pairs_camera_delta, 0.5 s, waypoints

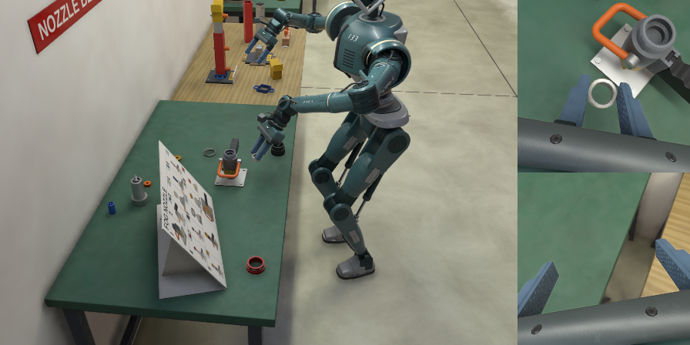R -24 -518 2191, -60 77 22, -43 -54 72, 110. L -8 -67 1770, -54 79 28, -40 -54 74, 31. Base. Camera 1114, -1 -80 -59

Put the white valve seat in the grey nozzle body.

R: position x=+0 y=+0 z=+0 rotation rx=-0.3 ry=+0.1 rz=-0.1 | L: position x=-89 y=-38 z=-10 rotation rx=-0.2 ry=+5.4 rz=+5.9 grip=-31 | base forward=+0 left=+0 turn_left=+0.0
